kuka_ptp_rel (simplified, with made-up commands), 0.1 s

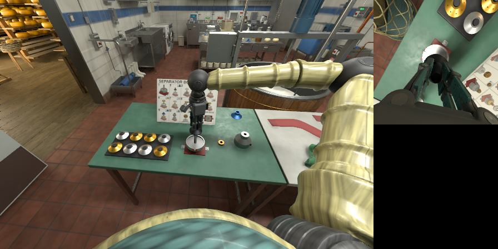R joints 117 55 68 124 103 82 -23, 598 -208 193, -1 0 -100, 100 -2 -1, 21. Torso joints 598. Head -16 42. Camera 130 -24 653, 71 -20 -68, -28 -96 0

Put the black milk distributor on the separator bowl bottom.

PTP_REL {A1 -0.15, A2 -0.03, A3 -0.12, A4 -0.03, A5 -0.18, A6 -0.15, A7 -0.01}
GRIP(12.4)
